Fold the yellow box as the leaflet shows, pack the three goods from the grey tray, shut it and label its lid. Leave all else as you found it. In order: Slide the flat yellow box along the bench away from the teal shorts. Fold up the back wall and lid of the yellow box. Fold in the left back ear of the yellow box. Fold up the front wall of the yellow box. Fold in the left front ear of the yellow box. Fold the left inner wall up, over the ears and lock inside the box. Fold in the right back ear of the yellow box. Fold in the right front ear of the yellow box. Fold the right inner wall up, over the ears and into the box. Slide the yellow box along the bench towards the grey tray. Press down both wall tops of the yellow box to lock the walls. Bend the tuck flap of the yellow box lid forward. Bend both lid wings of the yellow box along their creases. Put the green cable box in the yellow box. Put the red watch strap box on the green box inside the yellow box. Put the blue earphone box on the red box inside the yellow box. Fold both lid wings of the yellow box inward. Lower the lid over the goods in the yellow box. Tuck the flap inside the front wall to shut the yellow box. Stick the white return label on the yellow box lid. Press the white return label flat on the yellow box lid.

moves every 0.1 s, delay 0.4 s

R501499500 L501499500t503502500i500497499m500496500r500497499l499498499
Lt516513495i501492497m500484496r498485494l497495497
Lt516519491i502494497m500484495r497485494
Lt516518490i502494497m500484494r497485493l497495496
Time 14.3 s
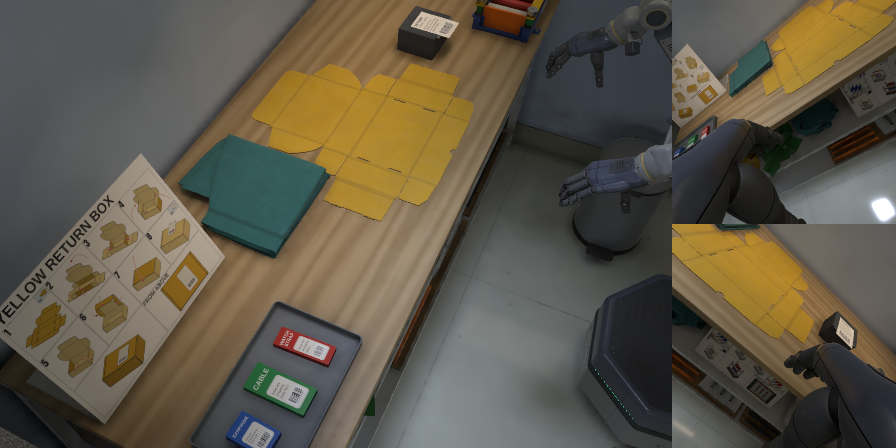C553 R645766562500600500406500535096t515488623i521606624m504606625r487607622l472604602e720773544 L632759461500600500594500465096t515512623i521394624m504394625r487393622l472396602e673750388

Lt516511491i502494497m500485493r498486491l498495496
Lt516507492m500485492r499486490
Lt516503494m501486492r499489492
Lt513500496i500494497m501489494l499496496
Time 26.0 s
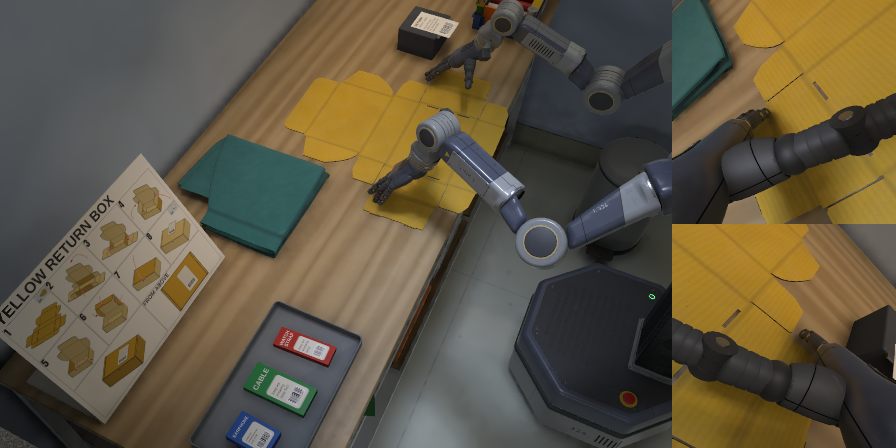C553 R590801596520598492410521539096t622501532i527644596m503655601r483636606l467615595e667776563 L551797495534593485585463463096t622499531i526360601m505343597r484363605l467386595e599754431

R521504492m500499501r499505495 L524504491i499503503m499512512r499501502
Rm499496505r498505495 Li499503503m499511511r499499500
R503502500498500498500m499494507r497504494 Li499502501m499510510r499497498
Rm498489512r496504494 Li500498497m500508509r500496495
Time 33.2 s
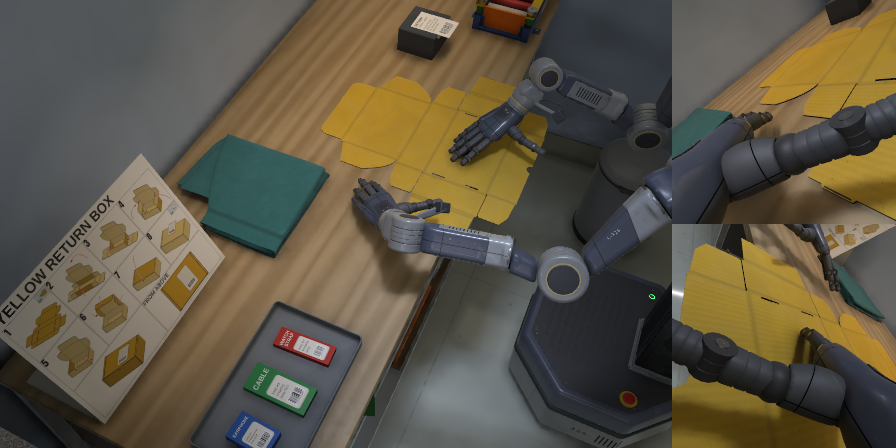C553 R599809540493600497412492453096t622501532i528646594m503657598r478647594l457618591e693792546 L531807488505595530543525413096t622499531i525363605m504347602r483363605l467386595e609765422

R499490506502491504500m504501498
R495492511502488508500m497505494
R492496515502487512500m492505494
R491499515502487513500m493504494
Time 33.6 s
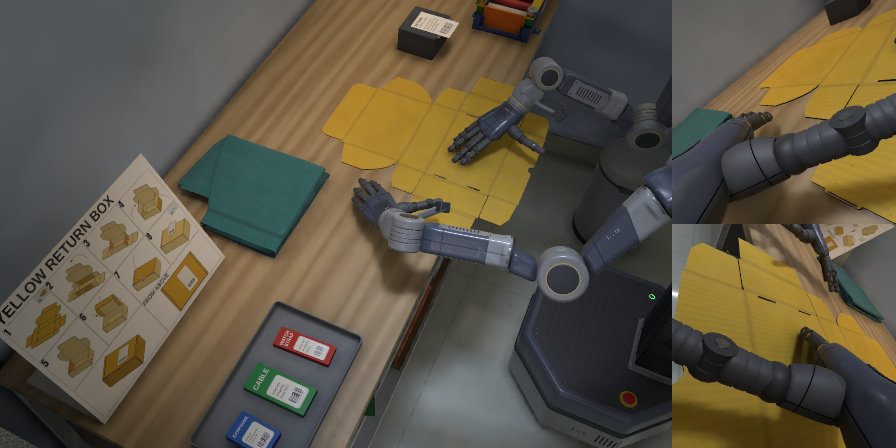C553 R599809540492600497413491451096t622501532i528647593m509655600r477649592l457618591e693792546 L531807488505595530543525413096t622499531i525363605m504347602r483363605l467386595e609765422

R491500514501487513500m497501499
R491501513501488513500
R491503511501490512500 L500499502
R494507508502493510500m500499500 L496500507499503500500
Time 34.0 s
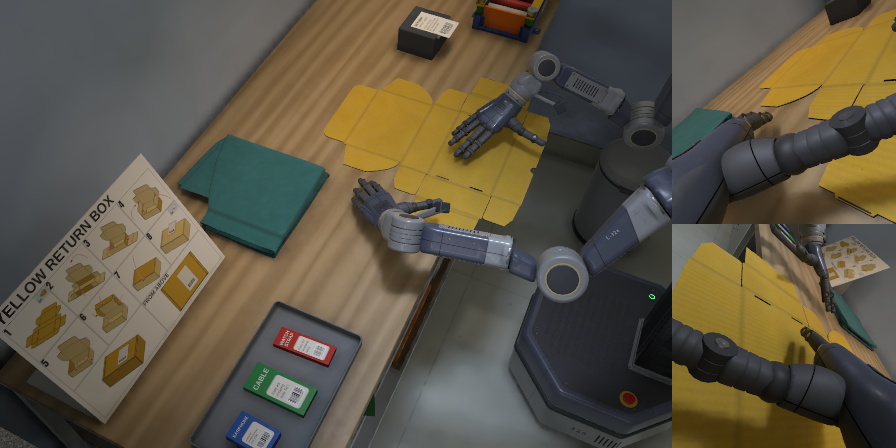C553 R596806545478598497425481437096t622501532i528647593m506656600r477649592l457618591e692791548 L531807488505595530543525413096t622499531i525363605m504347602r483363605l467386595e609765422

R497509505503496509500m500499501 L492500513499505500500
R499506502505498511500m500498502 L491500516500506501500
R500501501507500514500m500498502 L492500515500505501500
R500497500508500516500t501501498 L497499509500503500500
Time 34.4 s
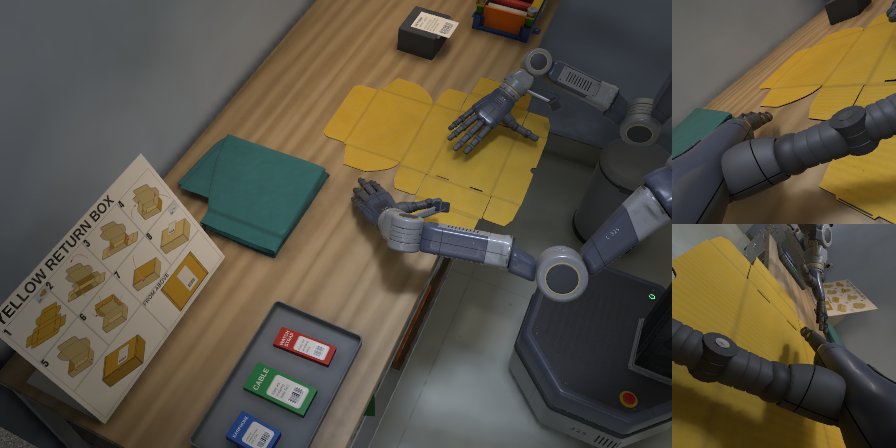C553 R591807550461592494441470425096t622501532i528647593m505656599r477649592l457618591e691791550 L530807489505595529543524413096t622499531i525363605m504347602r483363605l467386595e609765422

R501495500507500515500t501501496
R501497500504500509500t500501496
Rt499497494
Rt498494496
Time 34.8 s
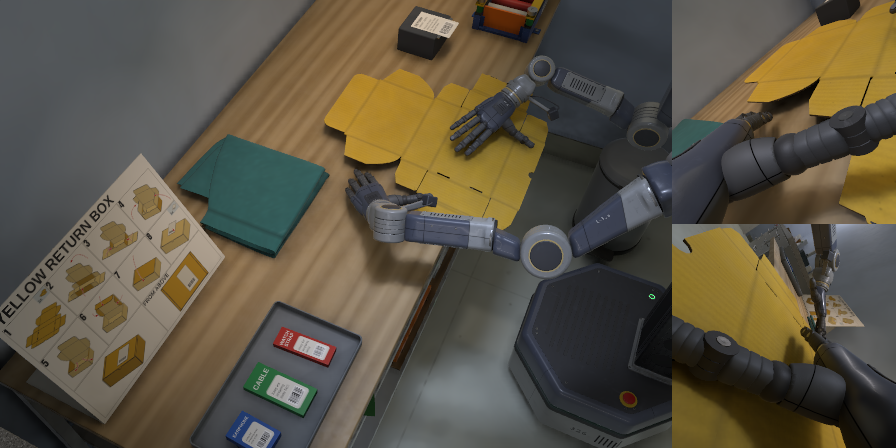C553 R589809552445584501449467421096t622501531i528647593m505654601r477649592l457618591e696792547 L526808495507596528535524410096t622499531i525363605m504347602r483363605l467386595e602759431

Rt498496495
R501499500t499497499
Rt500500502
Rt501502505 L501499500
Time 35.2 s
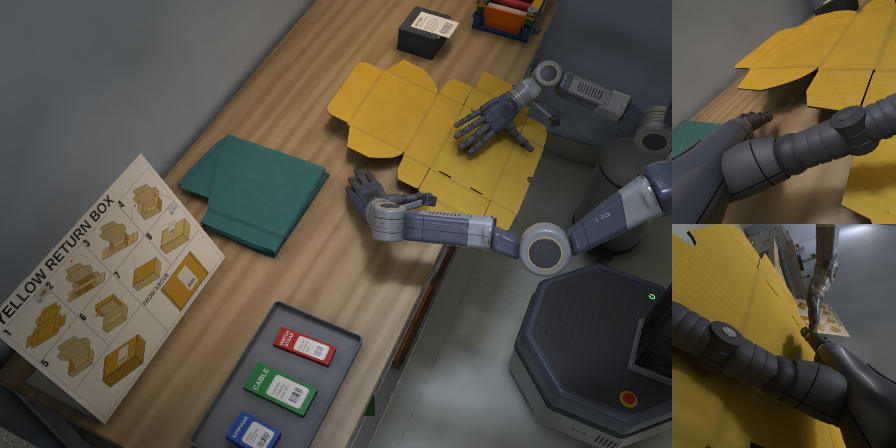C553 R589808552436577505453466419096t622504524i528647593m505653602r477649592l457618591e700793545 L526808495508596528535524409096t622499531i525363605m504347602r483363605l467386595e601758432

R501500500t501500511
Rt500498512
Rt499498513
Rt498498512
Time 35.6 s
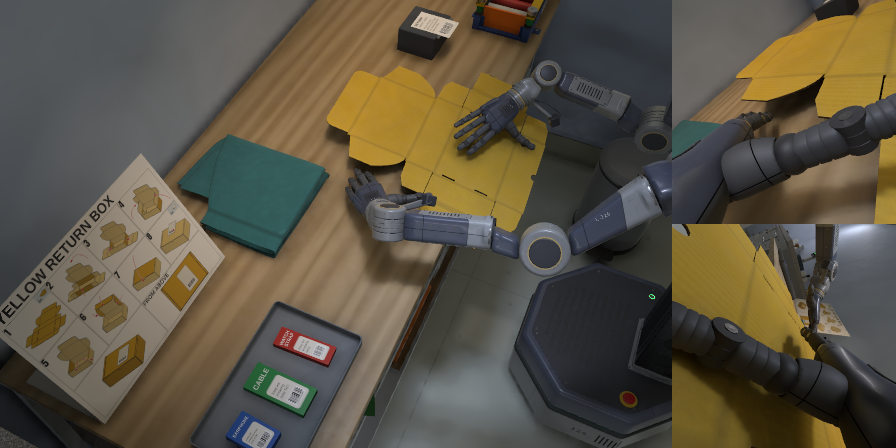C553 R589807552437577504452466419096t621501522i528647593m505653602r477649592l457618591e700793545 L526808495508596528535524410096t622499531i525363605m504347602r483363605l467386595e601758432

Rt500502503
Rt501503497
Rt501501496
Rt500499495
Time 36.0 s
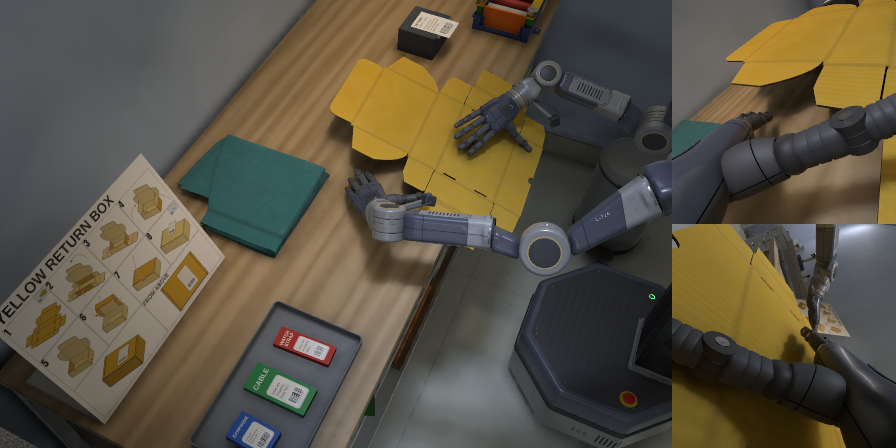C553 R589808552437577504452466419096t622501533i528647593m505653602r477649592l457618591e700793545 L526808495508596528535524410096t622499531i525363605m504347602r483363605l467386595e601758432

Rt499497494
Rt499498494
Rt499499495
Rt500501496
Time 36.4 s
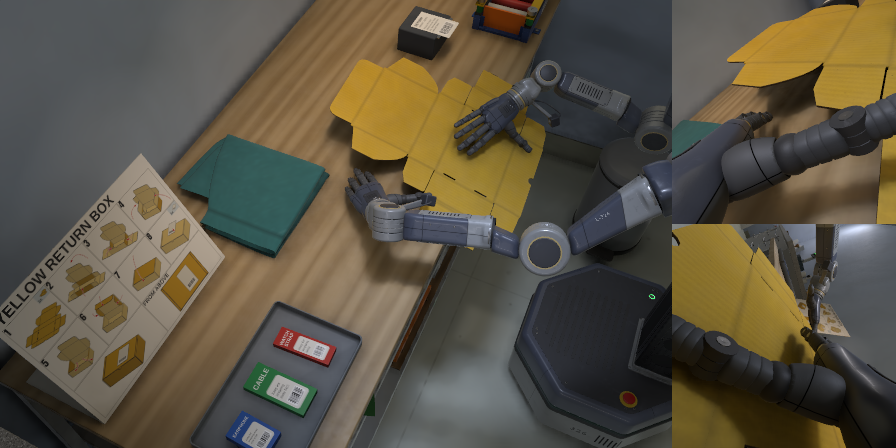C553 R589808552437577504453466419096t622503532i528647593m505653602r477649592l457618591e700793545 L526808495508596528535524410096t622499531i525363605m504347602r483363605l467386595e601758432

Rt501504498
Rt502507499
Rt502509500
Rt502509502
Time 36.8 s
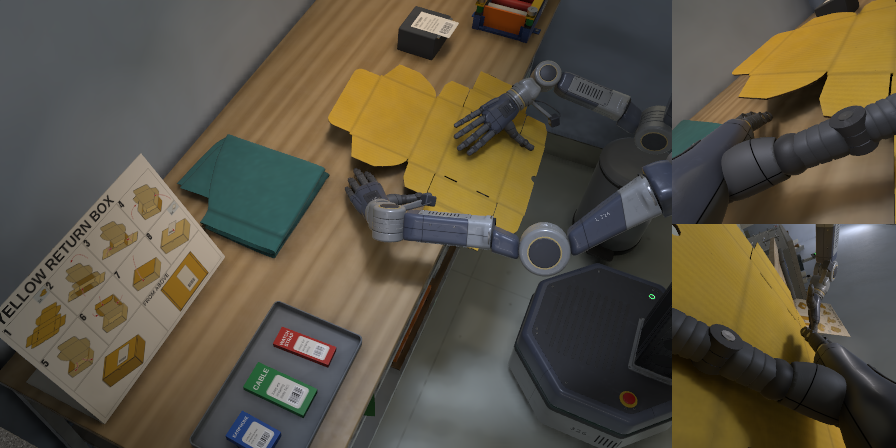C553 R589808552437577504452466419096t621501524i528647593m505653602r477649592l457618591e700793545 L526808495508596528535524410096t622499531i525363605m504347602r483363605l467386595e601758432

Rt501505505
Rt500499508
Rt498490511 L502499501
Rt497485510 L509501506501499502500
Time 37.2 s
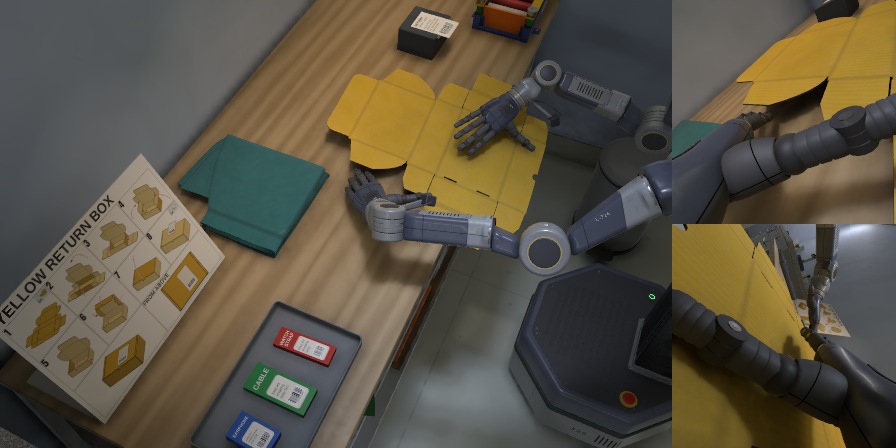C553 R589808552437577504453466419096t623509521i528647593m505653602r477649592l457618591e700793545 L526808495508596528535524410096t622499531i525363605m504347602r483363605l467386595e601758432

Rt497487506 L517504512502499503500
Rt499494498 L521505516502499503500
R501500500500500500500t499498494 L520504516502498503500
R501500500497500494500t500500495 L513503511502499502500
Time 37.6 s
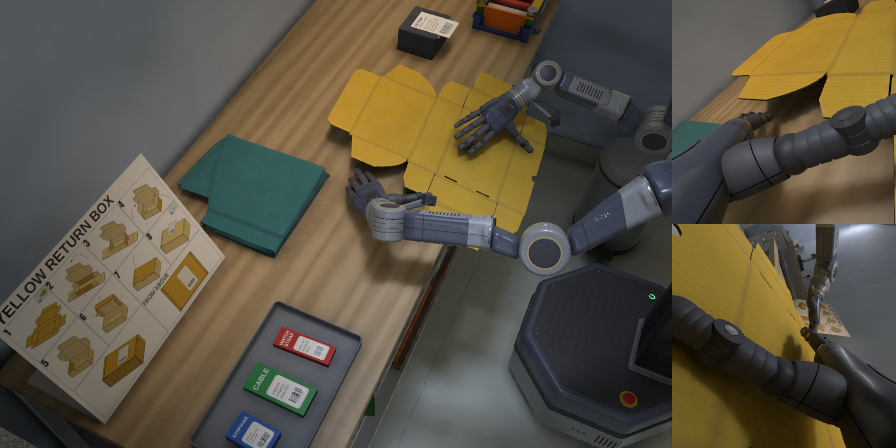C553 R589808552437577504452466419096t623507528i528647593m505653602r477649592l457618591e700793545 L527808496507596529535524410096t622499531i525363605m504347602r483363605l467386595e601758432

R502501500494500487500t500502496 L505501504
R502498500492500485500t501501503 Lm500499500
R503495499492501484500t501501504
R508493496495505486500t500500505
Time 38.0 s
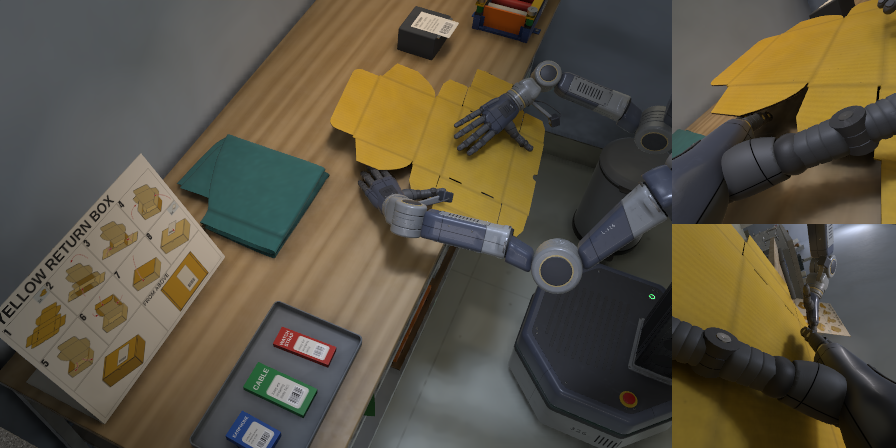C553 R589808551438578504452466419096t621499527i528647593m505653602r477649592l457618591e700793545 L535810502502595532536529411096t622499531i525363605m504347602r483363605l467386595e609767428

R513492493497510488500 Li500500499
R517492490499513489500 Li500498497m500499499
R517492489500515490500 Li501497496m500499498
R517492488501515490500 Li501497497
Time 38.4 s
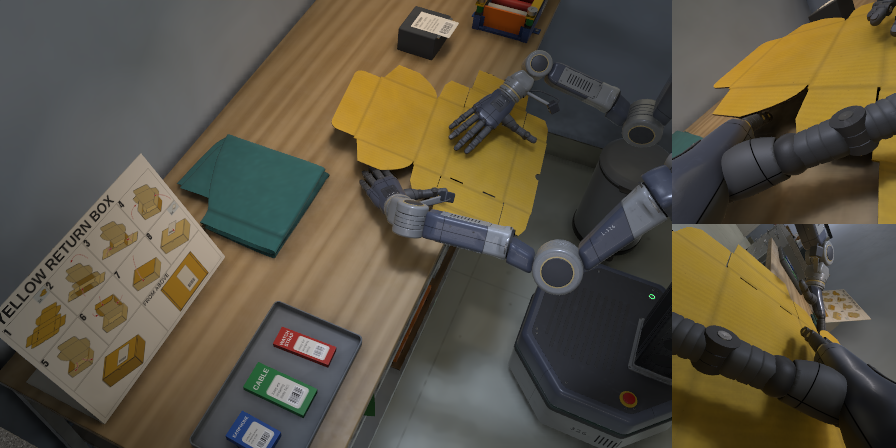C553 R590807551458590495443469424096t623503531i528647593m505653602r477649592l457618591e693791549 L535810502502595532536529411096t622499531i525364605m504346601r483363605l467386595e609768428

R516491488501515490500 Li500499500m500499498
R515491487500516490500 Li499505505m500496495
R514491486500515490500 Li499505505
R509494491501509494500 Li499508507
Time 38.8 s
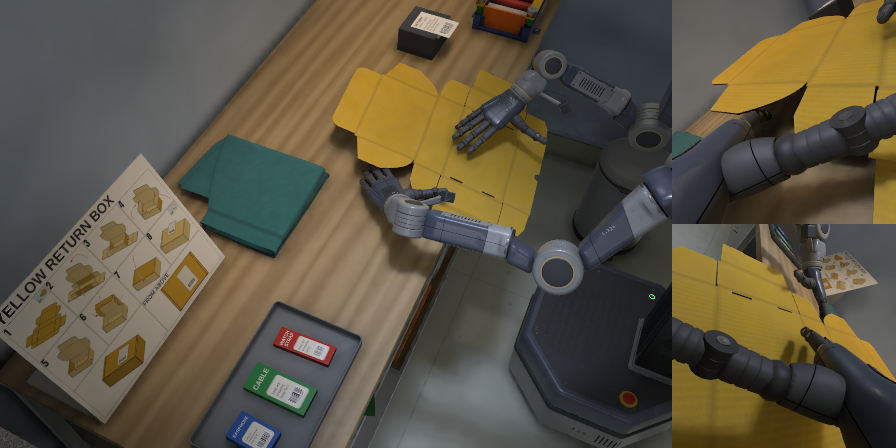C553 R597805547471596500427478436096t622501531i528647593m505653602r477649592l457618591e696792547 L535810502502595532536529411096t622499531i525362603m504346601r483363605l467386595e609768428

R504498498500503498500 Lm500500499
R501500500 Li500502502m500501501
Li500497497m500501501
R501499500500500500500 Li501495496m500504505
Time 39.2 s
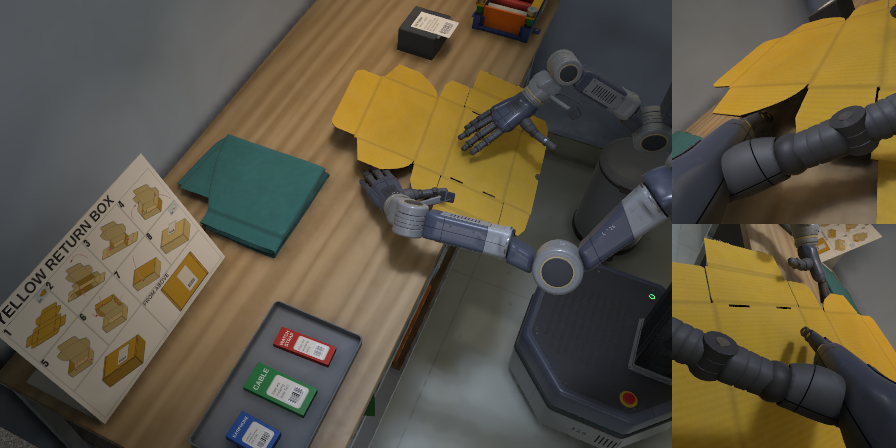C553 R604801541488599507410492456096t622501531i528647593m505653602r477649592l457618591e697793545 L535810502502595532536529411096t622499531i525366607m504344599r483363605l467386595e609768428

Lm500505505
Ri498491510r505496506l507498503 Li500498498m500505505
Ri497490511r506494508l509497503
Ri497491510l508498503 Li500498498m500499498
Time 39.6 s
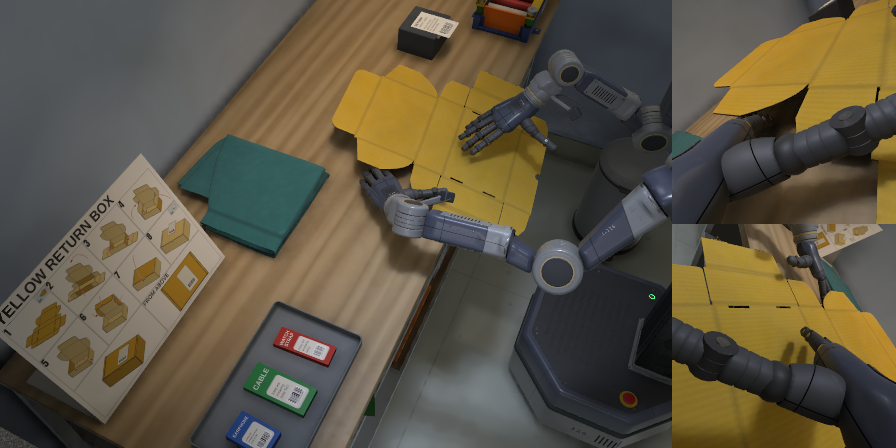C553 R605801541489599507410493457096t622501531i528647593m505653602r477649592l457618591e697793545 L535810502502595532536529411096t622499531i525367608m504345600r483363605l467386595e609768428

Rr503496504l504499501 Li501495496m500495495
Rr501496504 Lm500494493
Rr501496504 Li500499499m500496496
Rr500496504 Li500501501m500497497
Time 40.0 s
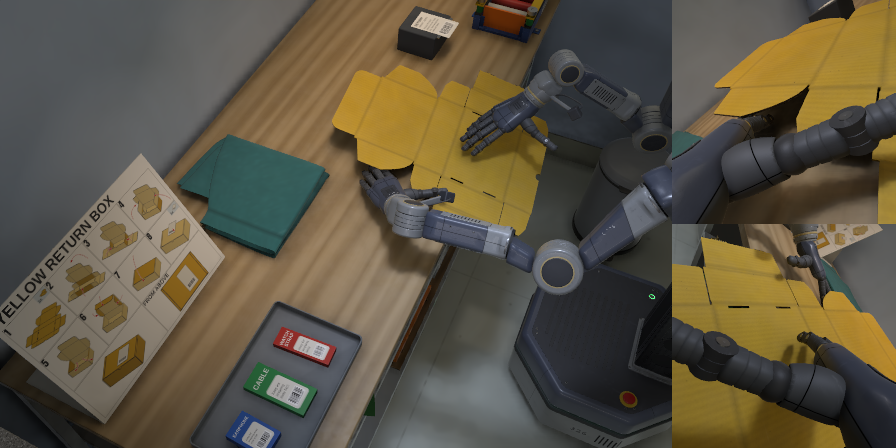C553 R605801541489599507410493457096t622501531i526639602m505653602r482644599l464615594e697793545 L535810502502595532536529411096t622499531i525367608m504350605r483363605l467386595e609768428

Lm500500501
Lm500503504
Li500501500
Li500499499m500501501
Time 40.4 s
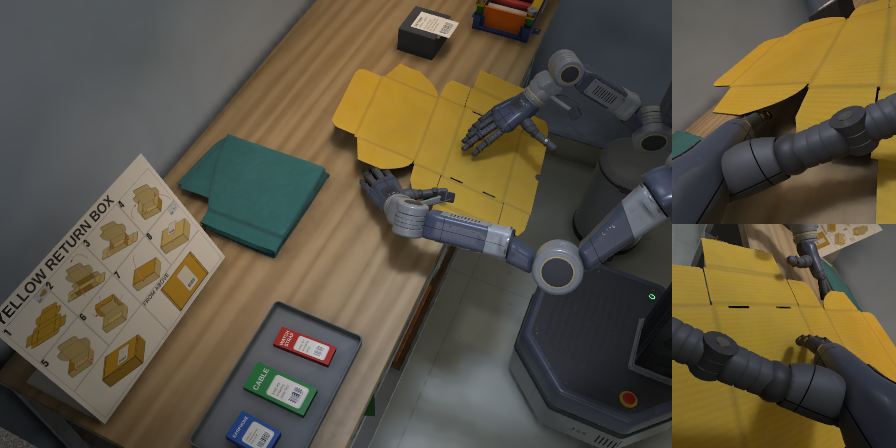C553 R605801541489599507410493457096t622501531i525636605m505653602r483639604l466615594e697793545 L535810502502595532536529411096t622499531i526362604m504345599r483363605l467386595e609768428

Li500499498m500501500
Lm500500499
Li499500499
Li499500501
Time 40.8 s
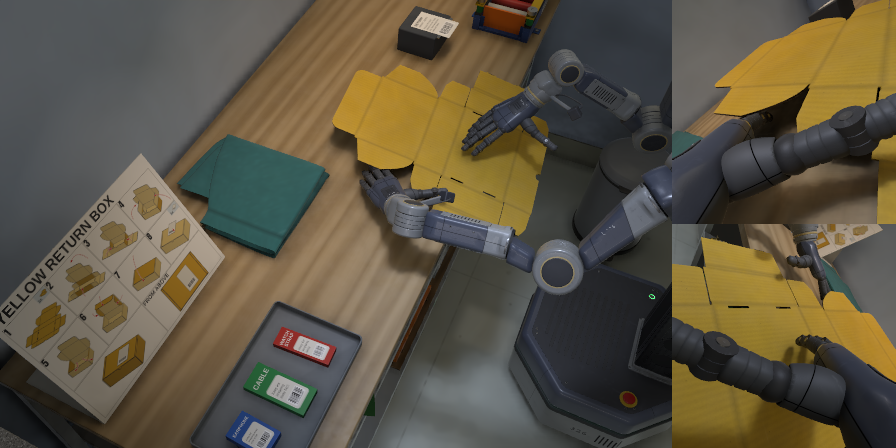C553 R605801541489599507410493457096t622501531i525636605m505653602r483638605l466615594e697793545 L535810502502595532536529411096t622499531i525364605m504346602r483363605l467386595e609768428

R501500500 Li499503504
Li500505505
Li500503503
Li501499499m500501502
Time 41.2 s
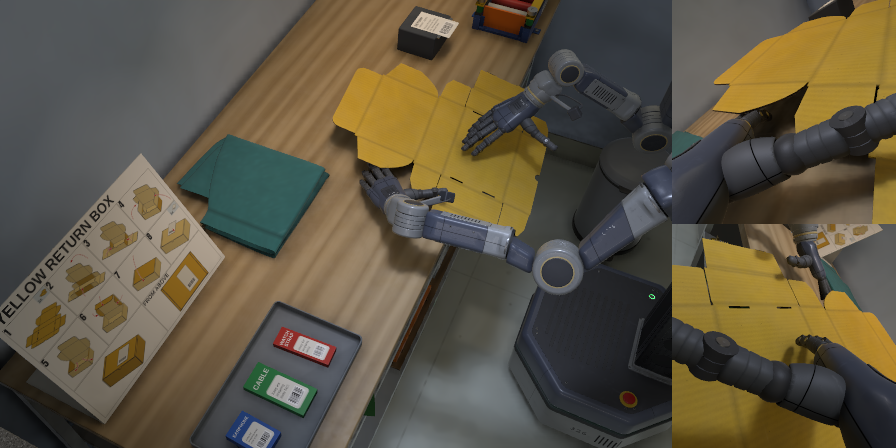C553 R605801541489599507410493457096t622501531i525636605m505653602r483638605l466615594e697793545 L535810502502595532536529411096t622499531i525363604m504347602r483363605l467386595e609768428

Li501497497m500502504
Li501498498m500503505
Li500496496m500502502
Lm500499499
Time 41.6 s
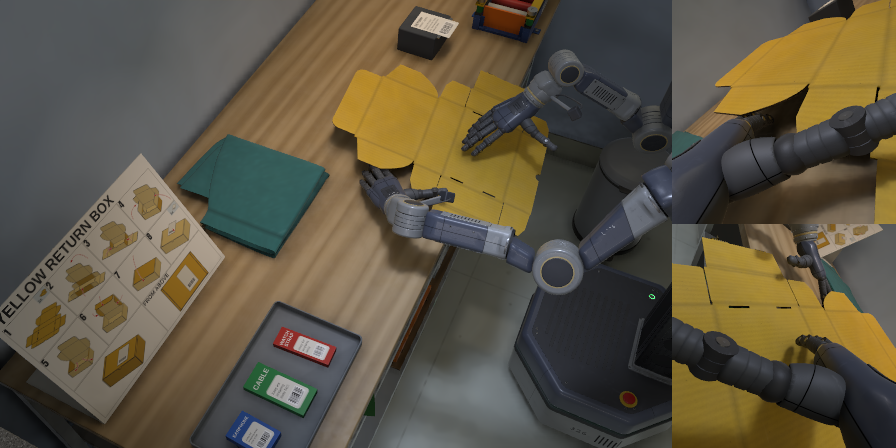C553 R605801541489599507410493457096t622501531i525636605m505653602r483638605l466615594e697793545 L535810502502595532536529411096t622499531i525367608m504347602r483363605l467386595e609768428

Li500495495m500495494
Li501495495m500495494
Li501495495m500495494
Li501498498m500495494
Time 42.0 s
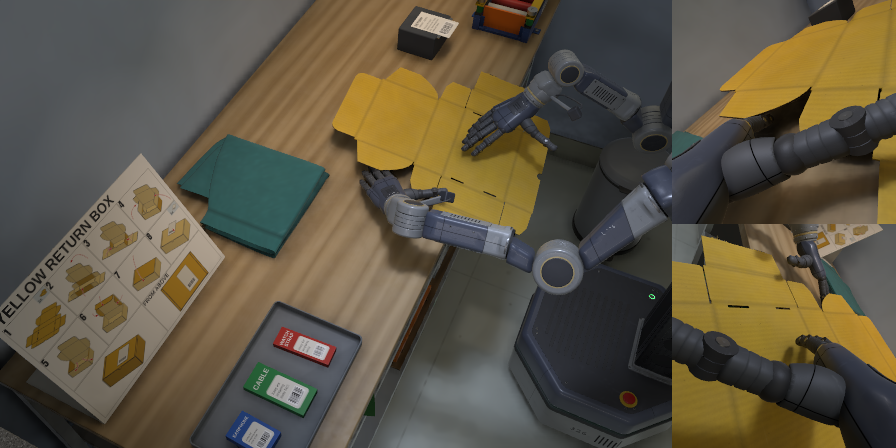C553 R605801541489599507410493457096t622501531i525636605m505653602r483638605l466615594e697793545 L535810502502595532536529411096t622499531i525365607m504351607r483363605l467386595e609768428

Li500499499
Li500501501m500496495
R500500501 Li500502502m500496494
R501504501 L502498502i500502502m500496493
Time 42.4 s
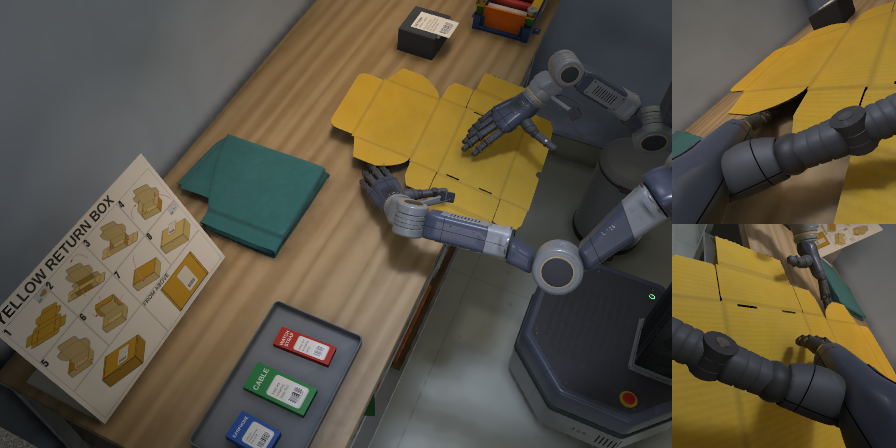C553 R605801541489599507410493457096t622501531i525636605m505653602r483638605l466615594e697793545 L535810502502595532536529411096t622499531i526361602m504346602r483363605l467386595e609768428

R502510500500501500500 L502498504500501500500i500502502
R503515499500502500500 L502499506m501501501
R503516499 L502499507500502500500m501509511e495495503
R504515499497502498500r501499500 L502499505m501510512
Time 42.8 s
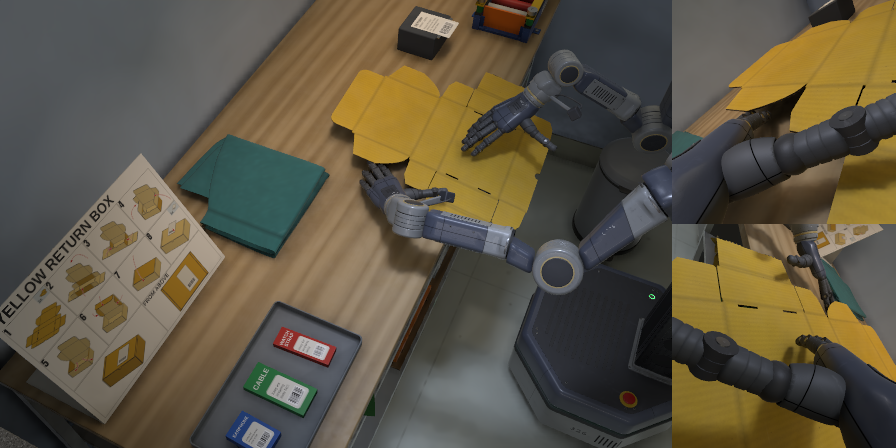C553 R604801541489599507410493457096t622501531i525636605m505653602r483638605l466615594e697793545 L535810502502595532536529411096t622499531i526362603m504342597r483363605l467386595e609768428

R505515498492503495500i501499502r502499500 Lm502509511
R501513499493502494500i502495505r503499500 L498499503m503506507
R496510502497501495500i503492508r503496503 L493499504m504503505
R492509504i503489510m499499502r503491507 L490499505i500497497m501497497
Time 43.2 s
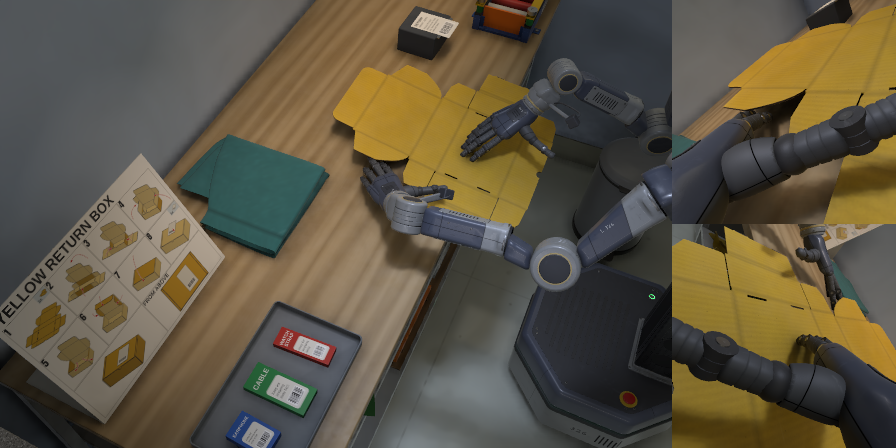C553 R605807541489599506409493460096t622501531i525638603m505653602r483639604l466615594e700793543 L535810505503595532534529411096t622499531i526363605m503346600r483363605l467386595e608767429

R490508505m498497505r502489509 L489499506i501495495m499494494
R491509506r499492508 L489499506m498494493
R492510507m500499501r496495506 L490499505500500501500i501495495m497494493
R494510505m501503496r492495506 L493499504i501495495m498498497
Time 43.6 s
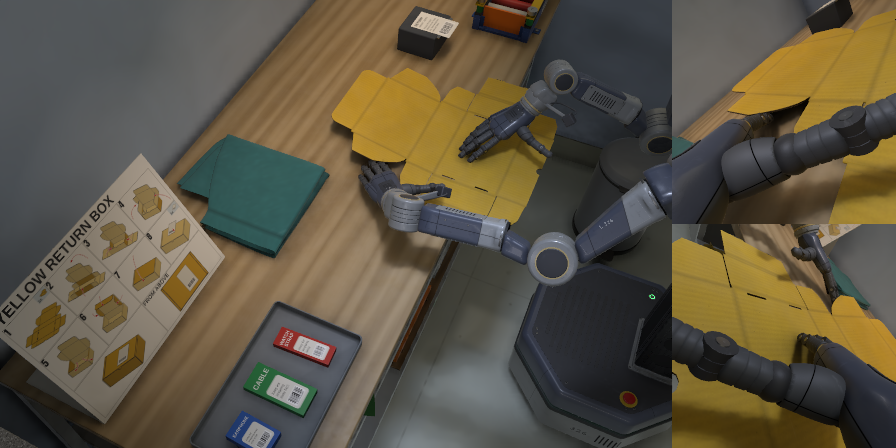C553 R604809541490600497408490463096t622501531i527640601m505654601r485640601l466615594e700793543 L533810506503595532534529410096t622499531i525365606m507353610r483363605l467386595e607765431

R498510503m501505493r489494505 Li501495495
Ri500491508m501503496r489493505 Li502496495m500501501
Ri501490508m500499500r489494504 Li503496495
Ri502490509m500498503r491495503 Li504500499
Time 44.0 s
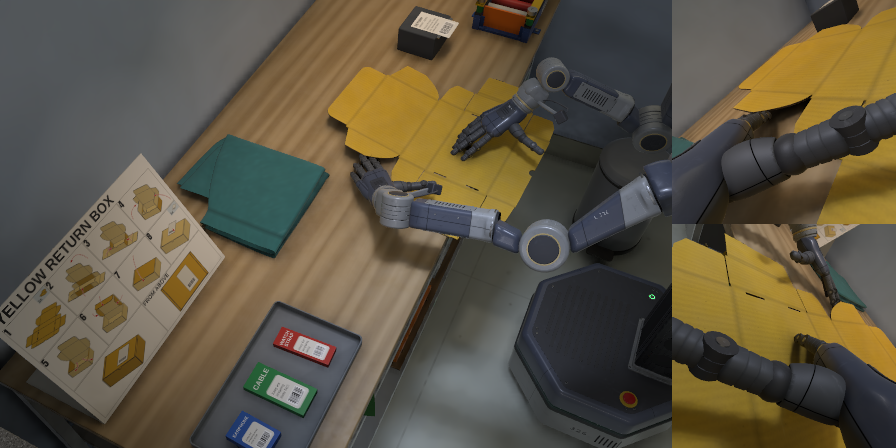C553 R599808542489599497408489462096t622501531i529638604m504652604r487638605l466615594e696793545 L529810508503595532534529410096t622499531i525361603m504346601r483363605l467386595e603762436

Rr494496502 Li503506505
R503510502m500499501r499498501 L501499501i503508508
R502510504501497493500m500499501r503497502 L503500506504501502500i502506506
R501510507502493493500r508495504 L506501512508501504500i501504503m501500500
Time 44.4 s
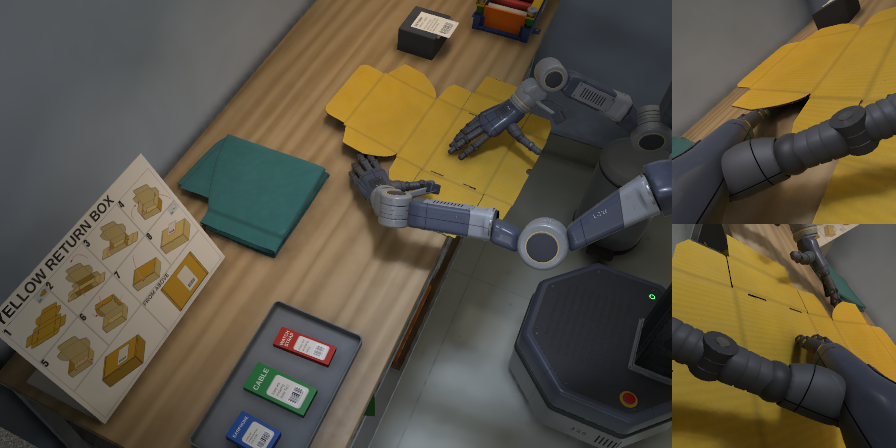C553 R598808543489599497408489462096t622501531i527638604m505655600r480638605l466615594e696792545 L528810508503595532534529410096t622499531i526359599m504346602r483363605l467386595e602761437

R501510508502491493500r510494505 L507501516507502505500m505498498
R501510508502490493500i501489509r511493506 L508500517504502504500m508497496
R501510507502489494500r510494505 L508499518501502502500m512496494
R500510506502489494500r508495505 L508498517500502502500m512495493
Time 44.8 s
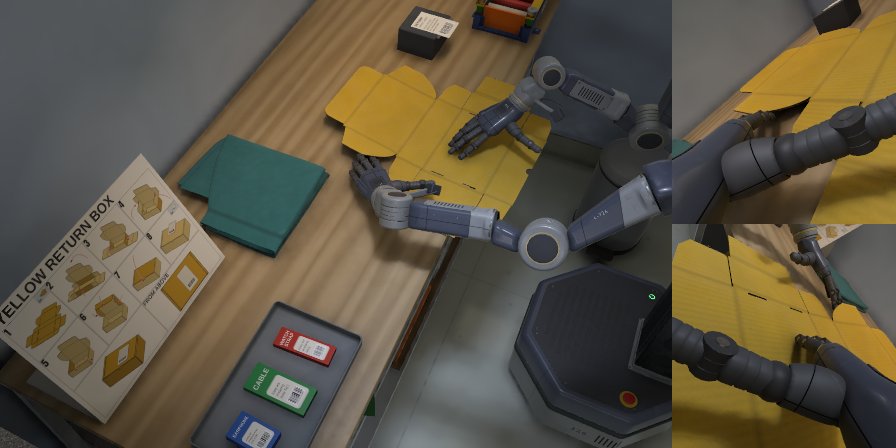C553 R598808544490599497409489459096t622501531i528638603m505653602r481638604l466615594e695792546 L529810510501593536533533412096t622499531i528366607m501348603r483363605l467386595e603762437

R502510503502492493500i499489509r504495505 L508497517499502501500m508496494
Ri500489509r499495505 L508498516498501500500m501497496
Ri501489509r495495505 L506497511m494500500
Rr491495504 L504498505499501501500m488502503
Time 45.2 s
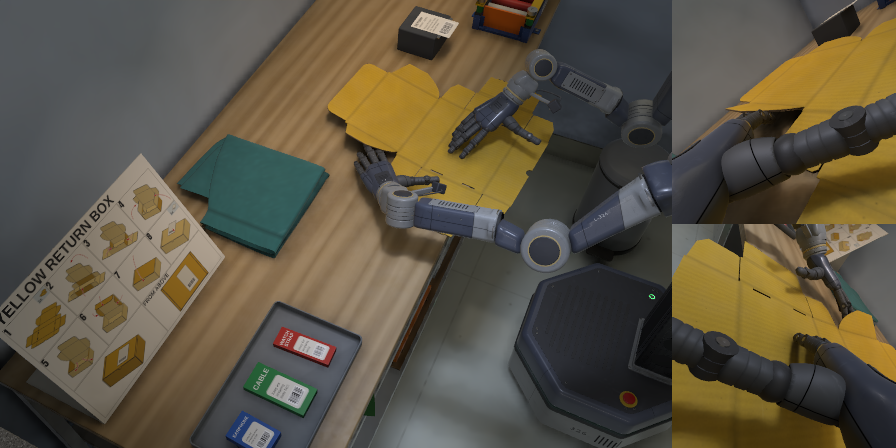C553 R596808547489599496415489448096t622501531i531638604m505654602r487637605l466615594e691791548 L531810517498591541531539413096t622499531i528369608m508346601r483363605l467386595e605766439

Rr489494504 Lm487504505
Ri502489509r489496502 L502499502m494503504
R503511500503498493500r489497501 Lm502501501
Lm506499499
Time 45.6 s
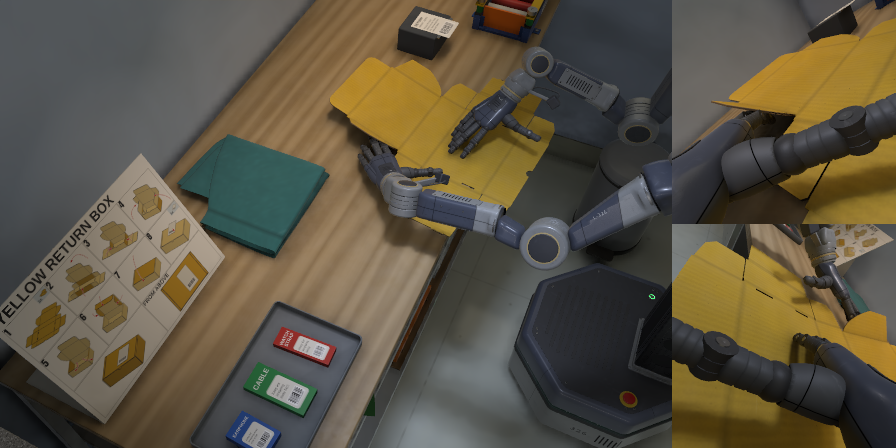C553 R596808548490599495417489445096t622501531i531637604m505654602r486638605l466615594e689790550 L533810522498592539530538413096t622499531i527369608m508344599r483363605l467386595e606766441

R503510500r497496503 L501498500500502501500
Rr504495504 L496495498499508504500
Rr510493506 L492492497498513506500
Rr512492507 L492489497498513507500
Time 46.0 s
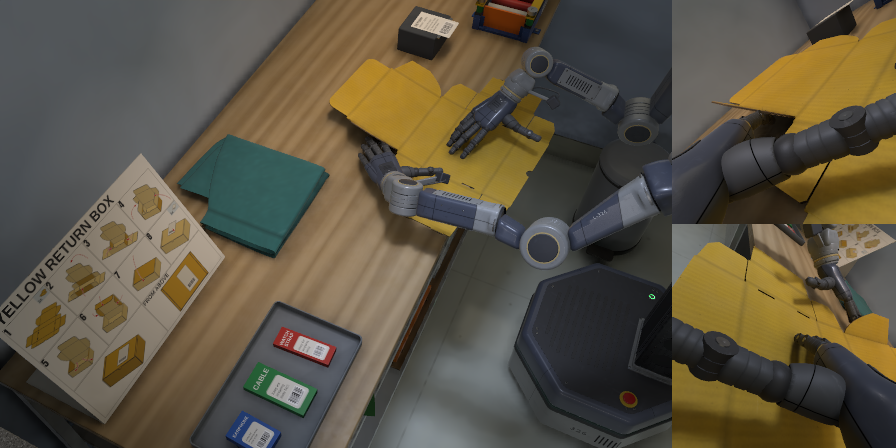C553 R596808548490599495418489444096t622501531i530638603m505654602r478638604l466615594e689790550 L533810522498592539530538412096t622499531i527369608m501347603r483363605l467386595e606766441

Rr512491508 L494485497498512507500
Rr512491507 L499477496497512505500m501500499
Rr511491507 L504471494497512502500m503499498
Ri499489509r508490507 L507469492496512500500m504498497e490477498
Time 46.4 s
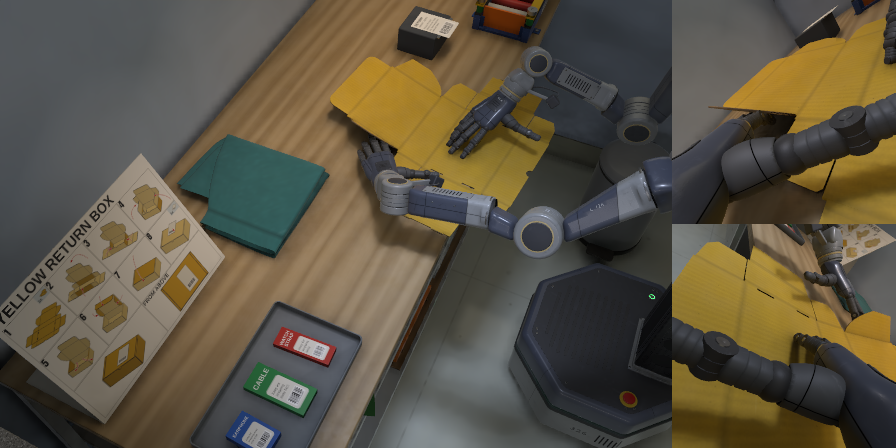C553 R596808548491599495418489444096t622501531i532638603m505654602r481638604l466615594e688790550 L531808521498593537516537409096t622499531i527370609m504347602r483363605l467386595e602762444

Rr504490508 L507475492497509500500m504497497
Rr500491508 L501495497500501500500m504498499
Rr497491507 L497516504502493499500m502500501
Rr496491506 L497525507502489498500m499501501
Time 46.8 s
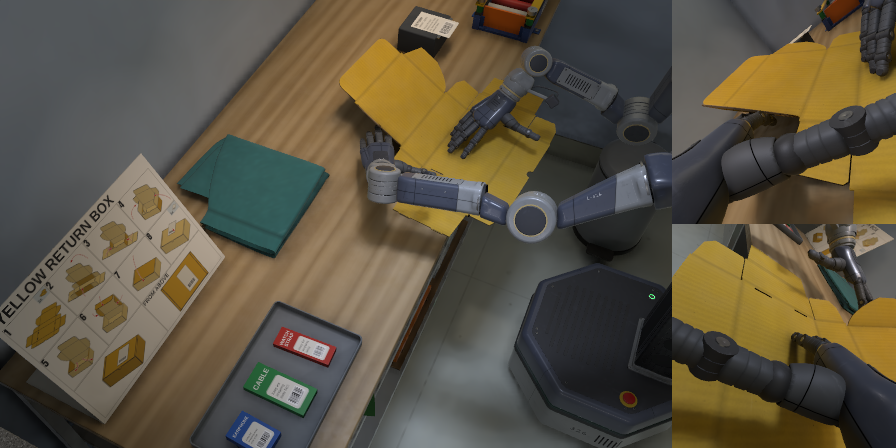C553 R596808549490599495417489445096t622501531i535637604m505654602r487638605l466615594e688790550 L530799519499594533498533406096t622499531i527371610m504347602r483363605l467386595e597753447

Rr495495504 L498526507500488496500m496501501
Rr495495503 L500526506499487495500m497500500
L501523506499488495500
Rr498495503 L501514504499493497500
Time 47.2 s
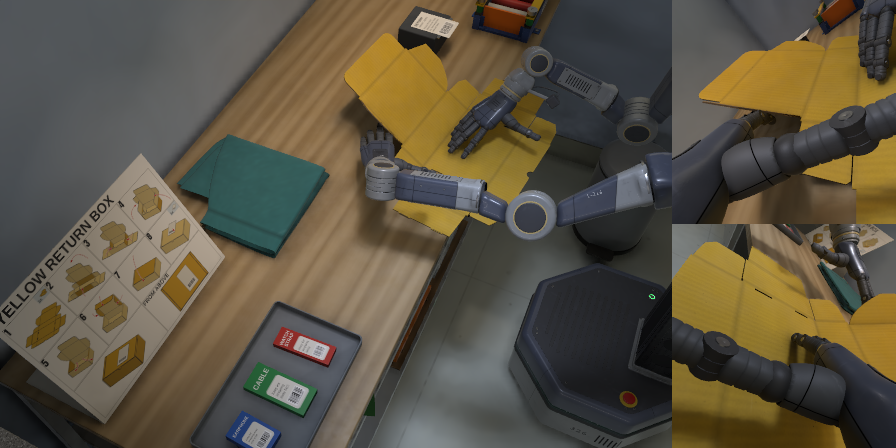C553 R596808548490599495418489444096t622501531i533636605m505654602r485637606l466615594e688790550 L530799518499594533500533406096t622499531i527369608m507346602r483363605l467386595e596751446

Rr500496503
Rr502496504
Rr504496504 L501500500
Rr504495505
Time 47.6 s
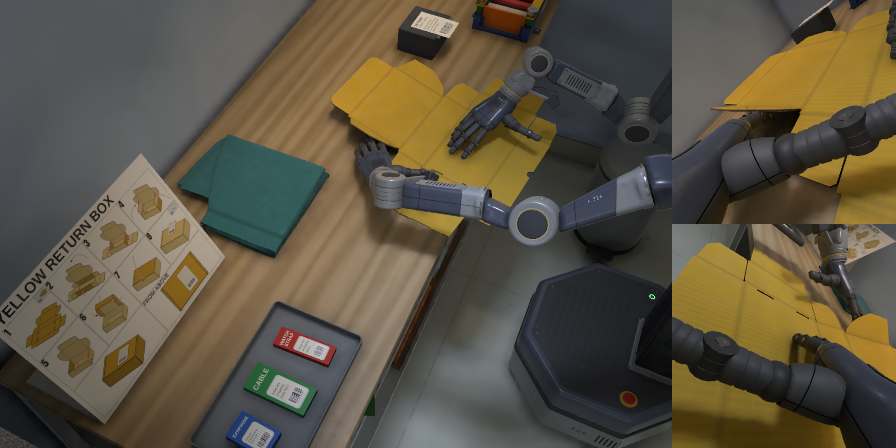C553 R596808548490599495418489444096t622501531i531637605m505654602r482637605l466615594e689790550 L530809521500595532519532407096t622499531i528369608m504346602r483363605l467386595e599757447

Rr504495505
hold
hold
Rr501494505 L500502508499499501500
Rr500494505 L500503516498499503500
